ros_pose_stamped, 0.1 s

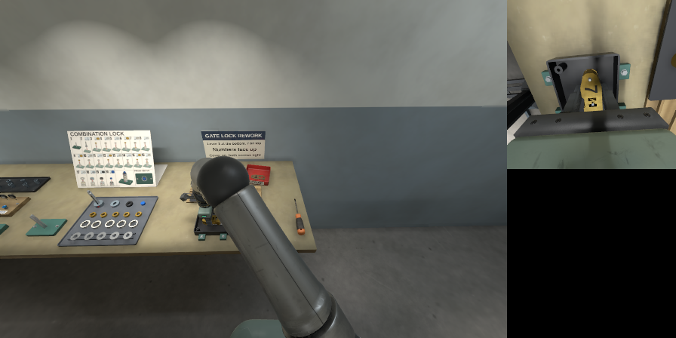R 507 349 26, 0 0 -100, 100 3 0, 36. Camera 17 151 749, 76 1 -65, 1 -100 0
pose: {position: {x: 0.5074, y: 0.3487, z: 0.0262}, orientation: {x: -0.698, y: -0.717, z: 0.001, w: 0.001}}
gripper: {position: 0.0357}

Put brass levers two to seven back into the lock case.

pose: {position: {x: 0.5076, y: 0.3487, z: 0.0254}, orientation: {x: -0.698, y: -0.717, z: 0.000, w: 0.001}}
gripper: {position: 0.0000}
